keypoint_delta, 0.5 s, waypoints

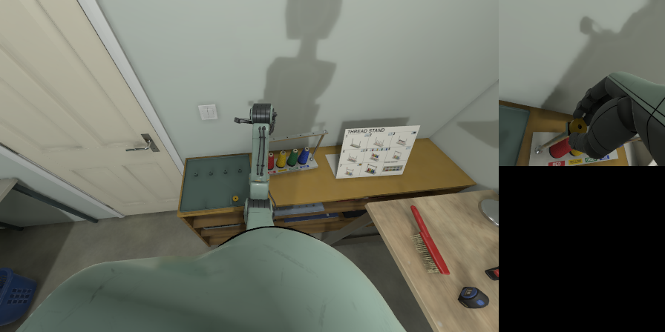R 62 582 601, 0 100 0, 30 0 95, 22, tips 20 34 148, 31 75 150, 7 75 149, -13 48 76. Base. Head 24 54. Camera 865, 0 81 59, 100 0 0

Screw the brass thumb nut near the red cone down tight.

R501500500498499519501499484t503525492i498487496m500489496r500501495 B500500500
